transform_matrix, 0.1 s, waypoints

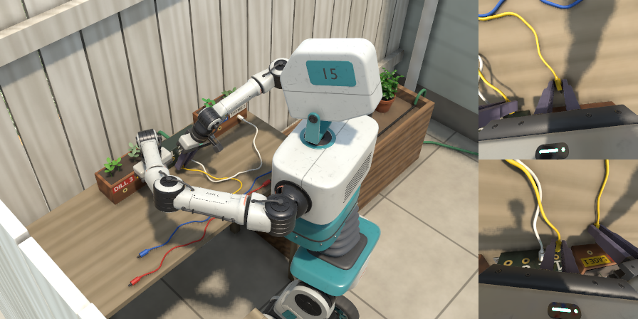R 575 34 43, 39 22 -89, 20 93 31, 14. L 577 160 17, -1 -3 -100, 21 98 -3, 23. Base. Camera -405 1078 1511, 40 -57 -71, -83 -55 -2
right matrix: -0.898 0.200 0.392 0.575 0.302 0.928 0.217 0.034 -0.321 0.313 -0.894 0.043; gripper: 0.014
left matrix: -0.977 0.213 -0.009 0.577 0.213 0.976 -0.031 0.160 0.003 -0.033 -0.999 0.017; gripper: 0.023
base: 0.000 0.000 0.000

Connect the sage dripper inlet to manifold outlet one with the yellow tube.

right matrix: -0.898 0.201 0.392 0.576 0.302 0.928 0.216 0.035 -0.321 0.313 -0.894 0.043; gripper: 0.000
left matrix: -0.978 0.211 -0.003 0.578 0.211 0.977 -0.037 0.160 -0.004 -0.036 -0.999 0.016; gripper: 0.029
